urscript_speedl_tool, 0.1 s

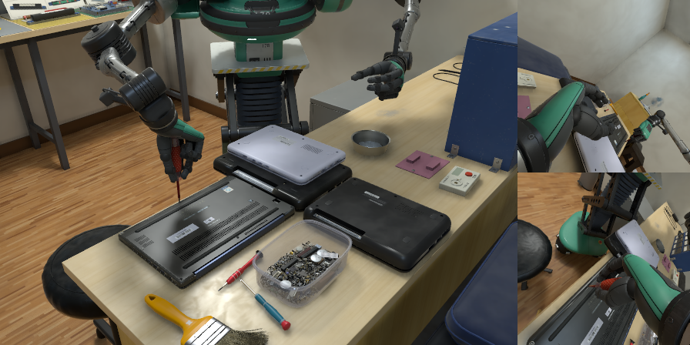R -180 495 831, -3 99 -17, 44 16 88, 10, tips 15 33 124, 23 59 126, 6 56 125, -10 43 56, -22 42 51. L 239 377 1042, -89 2 -46, -46 3 89, 42, tips 15 -18 124, 23 -75 126, 6 -75 125, -10 -40 66, -21 -39 60. Base. Camera 584, -1 51 86, 100 2 0

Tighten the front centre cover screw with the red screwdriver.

speedl(in_tool([0.000, 0.000, 0.000, 0.06, 0.21, 1.22]), a=5) # right
rq_move(253) # right
set_thumb([0.000, 0.000, 0.000]) # right
set_index([0.000, 0.000, 0.000]) # right
set_middle([0.000, 0.000, 0.000]) # right
set_ring([0.000, 0.000, 0.000]) # right
set_little([0.000, 0.000, 0.000]) # right
speedl(in_tool([0.000, 0.000, 0.000, 0.00, 0.00, 0.00]), a=5) # left
rq_move(143) # left
set_thumb([0.000, 0.000, 0.000]) # left
set_index([0.000, 0.000, 0.000]) # left
set_middle([0.000, 0.000, 0.000]) # left
set_ring([0.000, 0.000, 0.000]) # left
set_little([0.000, 0.000, 0.000]) # left
set_base([0.000, 0.000, 0.00])
